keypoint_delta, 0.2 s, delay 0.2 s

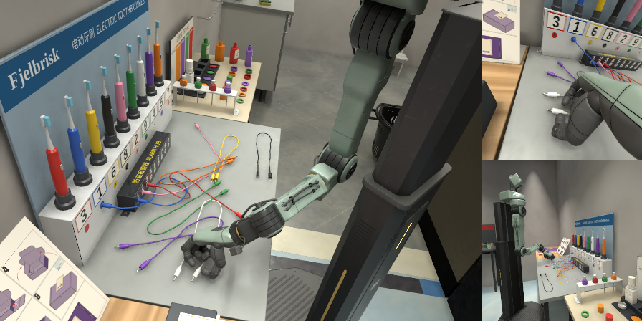R -26 833 584, -21 93 -29, -82 0 58, 11, tips 22 35 128, 23 78 131, 8 52 90, -14 48 79. Base. Camera 844, 7 60 80, 99 -11 0

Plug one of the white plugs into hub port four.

R496516496498500503505500498t500500500i500500500m500500500r500500499 B500500500
